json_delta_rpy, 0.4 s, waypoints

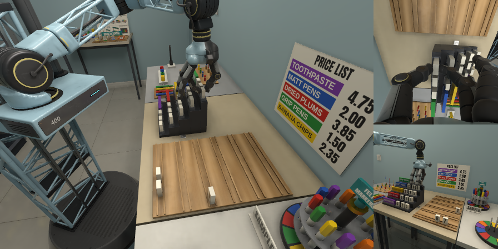R 622 235 206, 4 1 -100, -91 -41 -4, 9, tips 0 -17 175, 30 94 176, 0 15 178, -30 95 177. Base. Camera 748 -404 525, -23 76 -61, 96 27 -3

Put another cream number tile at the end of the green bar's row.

{"arm": {"position": {"x": -1.4, "y": 0.3, "z": -1.1}, "rotation": {"roll": 0.1, "pitch": 0.1, "yaw": 0.1}, "grip": 0.04, "index": {"index_x": 0.0, "index_y": -0.3, "index_z": 0.1}, "middle": {"middle_x": 0.0, "middle_y": 0.1, "middle_z": 0.0}, "ring": {"ring_x": 0.0, "ring_y": -0.1, "ring_z": 0.1}}, "base": {"forward": -0.2, "left": 0.0, "turn_left": 0.0}}
